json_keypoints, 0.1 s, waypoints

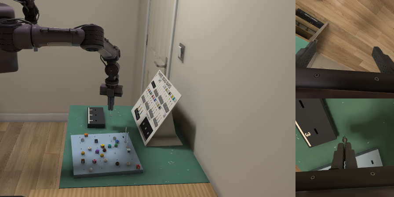R 547 -201 117, 0 0 -100, 75 -67 0, 2. L 351 374 320, 0 0 -100, 0 100 0, 110. Base. Camera -267 -1477 764, 59 72 -36, 79 -61 8
{"right": {"points": [547.2, -200.3, 236.9, 538.7, -193.4, 116.8, 555.4, -208.3, 116.9]}, "left": {"points": [351.1, 373.9, 439.9, 350.8, 438.8, 319.8, 350.8, 308.8, 320.0]}, "base": [0.0, 0.0, 0.000]}

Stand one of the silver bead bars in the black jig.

{"right": {"points": [551.9, -168.5, 234.6, 543.9, -161.7, 114.6, 559.6, -174.7, 114.6]}, "left": {"points": [350.3, 373.8, 439.9, 350.1, 438.7, 319.8, 350.1, 308.7, 320.0]}, "base": [0.0, 0.5, 0.001]}
